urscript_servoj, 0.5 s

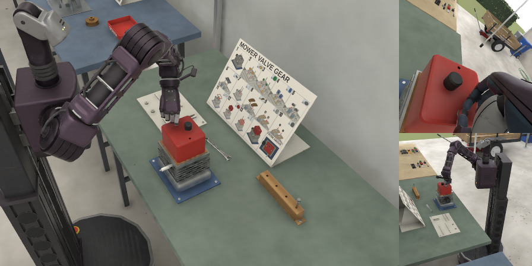R joints 134 -10 -136 100 137 -81 173, 391 -11 209, 1 -1 -100, -22 -98 0, 2, tips 14 27 91, 16 47 91, 5 37 53, -8 36 47, -18 35 43. Torso joints 653. Base. Camera 209 -927 1080, 20 68 -70, 96 -27 1
servoj([2.3349, -0.1753, -2.3773, 1.7444, 2.3829, -1.4145, 3.0150])
rq_move(248)
set_thumb([0.014, 0.027, 0.091])
set_index([0.016, 0.047, 0.091])
set_middle([0.005, 0.037, 0.053])
set_ring([-0.008, 0.036, 0.047])
set_little([-0.018, 0.035, 0.043])
set_torso([0.653])
set_base([0.000, 0.000, 0.0000])

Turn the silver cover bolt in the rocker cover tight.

servoj([2.3292, -0.1748, -2.3787, 1.7353, 2.3888, -1.4189, 3.0118])
rq_move(231)
set_thumb([0.015, 0.025, 0.091])
set_index([0.015, 0.053, 0.091])
set_middle([0.005, 0.037, 0.057])
set_ring([-0.008, 0.034, 0.050])
set_little([-0.018, 0.034, 0.045])
